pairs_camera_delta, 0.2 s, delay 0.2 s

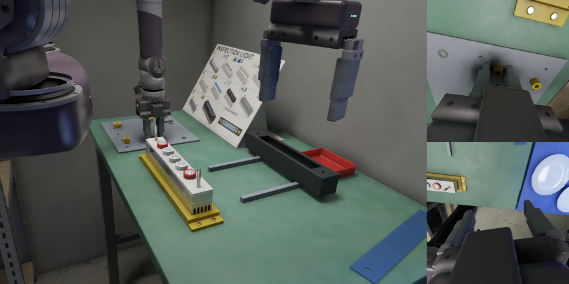R 115 -55 432, -5 92 39, 71 31 -63, 94. L -186 -16 1018, -5 92 39, -87 14 -46, 30. Base. Camera 405, 5 -92 -39

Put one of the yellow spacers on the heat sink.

R: position x=+0 y=+0 z=+0 grip=+1 | L: position x=+0 y=+0 z=+0 rotation rx=+0.0 ry=+0.0 rz=-0.1 grip=-30 | base forward=+0 left=+0 turn_left=+0.0
